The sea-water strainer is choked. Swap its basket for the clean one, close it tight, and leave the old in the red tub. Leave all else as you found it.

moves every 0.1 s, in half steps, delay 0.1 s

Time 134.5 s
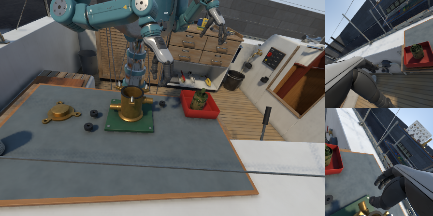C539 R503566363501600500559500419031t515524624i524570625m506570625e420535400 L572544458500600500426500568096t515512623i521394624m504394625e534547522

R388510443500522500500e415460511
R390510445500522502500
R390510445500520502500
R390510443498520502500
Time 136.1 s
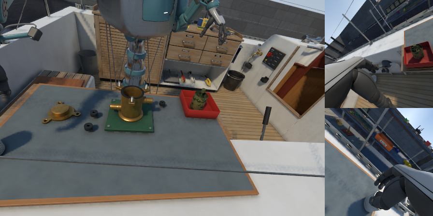C539 R408573315500600501502501400031t515524624i524570625m506570625e384512406 L572544458500600500426500568096t515512623i521394624m504394625e534547522

R444508471498512502500
R466512482
R483510490500502500500
R496504497500502500500
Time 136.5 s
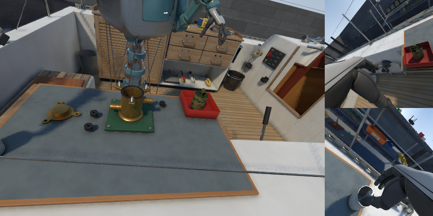C539 R395575308500600500493500400031t515524624i524570625m506570625e386511402 L572544458500600500426500568096t515512623i521394624m504394625e534547522

hold
R500500502
R500502502
R504512498
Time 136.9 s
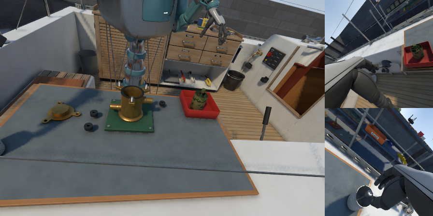C539 R394576308500600500492500400031t515524624i524570625m506570625e386511401 L572544458500600500426500568096t515512623i521394624m504394625e534547522

R507524493
R505528493
R502528498t500502500i500497500m500498500
R500524500t500505500i500495500m500495500
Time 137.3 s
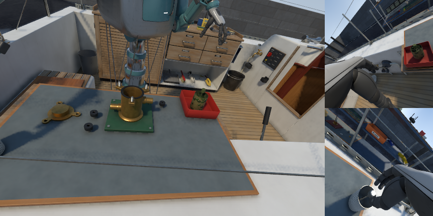C539 R395580307500600500492500400031t515524624i524570625m506570625e388513400 L572544458500600500426500568096t515512623i521394624m504394625e534547522

R500520500i500495500
R500512500t500504500i500495500m500495500
R500504500t500504500i500495500m500495500
Ri500495500m500495500
